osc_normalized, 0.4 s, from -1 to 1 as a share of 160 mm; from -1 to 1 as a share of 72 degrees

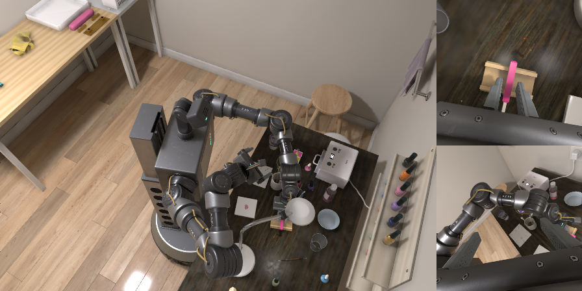R 367 -98 449, 41 69 -60, 68 -66 -31, 110. L 520 -143 33, 1 -39 -92, -100 0 -1, 26. Base. Camera 347 -784 1583, -11 54 -83, 98 18 -2

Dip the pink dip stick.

[0.000, 0.000, 0.000, 0.000, 0.000, 0.000, -1.00, 0.001, -0.009, -0.038, 0.002, 0.002, -0.001, 0.53, 0.000, 0.000, 0.000]
